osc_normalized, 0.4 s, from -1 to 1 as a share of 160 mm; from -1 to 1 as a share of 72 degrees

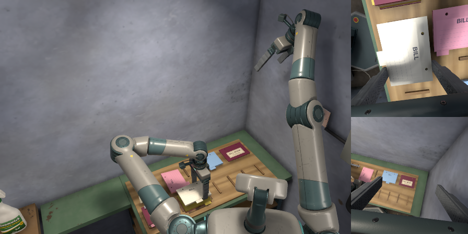R 671 -112 650, 39 34 -86, 59 -80 -4, 128. L 452 185 78, -1 -1 -100, 87 49 -1, 103. Base. Camera -530 170 1289, 79 9 -61, 8 -100 -5

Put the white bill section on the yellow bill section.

[0.000, 0.000, 0.000, 0.000, 0.000, 0.000, -1.00, 0.003, 0.000, -0.022, 0.002, -0.006, 0.000, -0.44, 0.000, 0.000, 0.000]
